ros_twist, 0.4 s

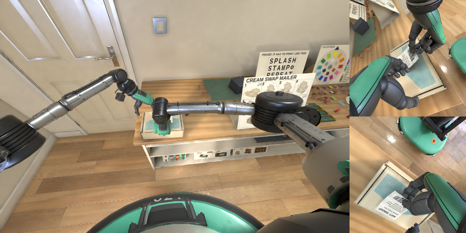R 464 -1 912, 80 0 -59, -59 2 -80, 0, tips 14 41 124, 23 53 124, 6 53 125, -10 43 56, -22 42 51. L 508 98 942, -6 16 -99, -5 99 16, 62, tips 15 -9 124, 21 -85 125, 4 -85 126, -12 -86 121, -28 -88 110. Base. Head -6 48. Camera 93 -7 1400, 64 -7 -77, -11 -99 0

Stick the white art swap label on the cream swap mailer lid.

right_twist: {linear: {x: 0.000, y: 0.000, z: 0.000}, angular: {x: 0.00, y: 0.00, z: 0.00}}
right_gripper: {position: 0.000}
right_thumb: {thumb_x: 0.000, thumb_y: 0.000, thumb_z: 0.000}
right_index: {index_x: 0.000, index_y: 0.000, index_z: 0.000}
right_middle: {middle_x: 0.000, middle_y: 0.000, middle_z: 0.000}
right_ring: {ring_x: 0.000, ring_y: 0.000, ring_z: 0.000}
right_little: {little_x: 0.000, little_y: 0.000, little_z: 0.000}
left_twist: {linear: {x: 0.047, y: -0.143, z: -0.044}, angular: {x: 0.00, y: 0.00, z: 0.00}}
left_gripper: {position: 0.061}
left_thumb: {thumb_x: 0.000, thumb_y: 0.000, thumb_z: 0.000}
left_index: {index_x: 0.000, index_y: 0.000, index_z: 0.000}
left_middle: {middle_x: 0.000, middle_y: 0.000, middle_z: 0.000}
left_ring: {ring_x: 0.000, ring_y: 0.000, ring_z: 0.000}
left_little: {little_x: 0.000, little_y: 0.000, little_z: 0.000}
cmd_vel: {linear: {x: 0.000, y: 0.000}, angular: {z: 0.000}}
head: {pan: 0.00, tilt: 0.00}
